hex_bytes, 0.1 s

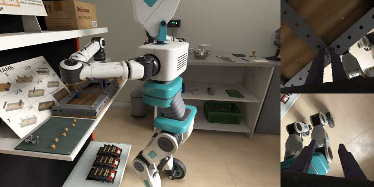R 124 328 1303, 15 96 -25, 86 0 50, 56. L -232 359 923, 1 100 1, 67 -1 74, 15. Base. Camera 435, -1 40 92, 100 1 0

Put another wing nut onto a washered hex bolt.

8008008008008008008F87BD803807800800800FFF800800800
